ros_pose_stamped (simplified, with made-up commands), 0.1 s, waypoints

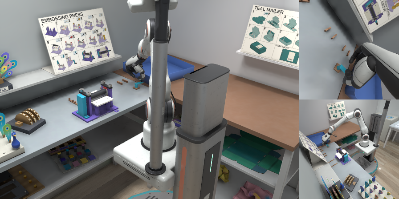R 577 -375 67, 0 -32 -95, 100 1 -1, 15, tips 24 41 154, 24 92 156, 9 62 105, -14 57 93, -30 55 84. Base. Camera -752 971 889, 60 -66 -46, -73 -68 2
pose: {position: {x: 0.5767, y: -0.3751, z: 0.0670}, orientation: {x: 0.694, y: 0.702, z: -0.115, w: 0.112}}
gripper: {position: 0.0152}
thumb: {thumb_x: 0.0241, thumb_y: 0.0405, thumb_z: 0.1545}
index: {index_x: 0.0243, index_y: 0.0923, index_z: 0.1564}
middle: {middle_x: 0.0088, middle_y: 0.0617, middle_z: 0.1054}
ring: {ring_x: -0.0138, ring_y: 0.0566, ring_z: 0.0933}
little: {little_x: -0.0304, little_y: 0.0550, little_z: 0.0843}
base: {forward: 0.0000, left: 0.0000, turn_left: 0.000}

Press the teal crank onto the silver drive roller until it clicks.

pose: {position: {x: 0.5773, y: -0.3744, z: 0.0620}, orientation: {x: 0.693, y: 0.702, z: -0.115, w: 0.115}}
gripper: {position: 0.0153}
thumb: {thumb_x: 0.0240, thumb_y: 0.0399, thumb_z: 0.1550}
index: {index_x: 0.0237, index_y: 0.0923, index_z: 0.1564}
middle: {middle_x: 0.0084, middle_y: 0.0619, middle_z: 0.1059}
ring: {ring_x: -0.0138, ring_y: 0.0566, ring_z: 0.0934}
little: {little_x: -0.0302, little_y: 0.0550, little_z: 0.0843}
base: {forward: -0.0007, left: -0.0001, turn_left: 0.000}
